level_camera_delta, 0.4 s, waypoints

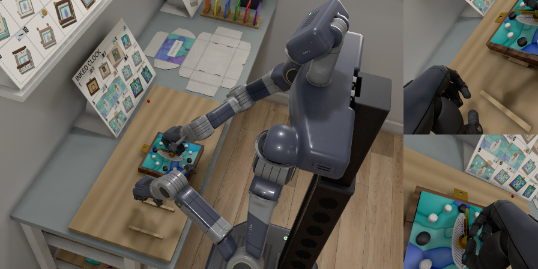R -31 1257 1049, -1 100 0, -73 0 68, 0, tips 17 37 103, 19 58 108, 7 44 74, -10 40 66, -21 39 59. L -92 1236 825, 0 100 0, 73 0 -68, 11, tips 17 -29 107, 18 -65 108, 6 -44 74, -10 -40 66, -21 -39 60. Base. Camera 1330, 5 74 67, 100 -6 0

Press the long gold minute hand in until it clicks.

R500510500500500499500t501504500i501494497m500500494r500500494l501500495 L499500500500500500499t500500500i500500500m499500500r500500500l500499500 B500500500
